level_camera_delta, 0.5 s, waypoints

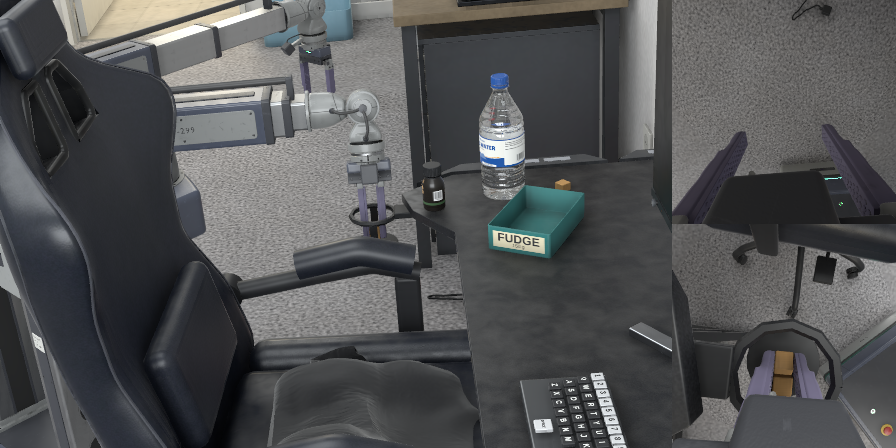R -19 934 1903, 0 97 -25, -100 0 -2, 20. L -135 941 2721, 0 100 0, 68 0 -73, 80. Camera 1633, -4 43 90, 100 10 0

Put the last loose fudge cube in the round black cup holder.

R499501499502500500505 L500500500
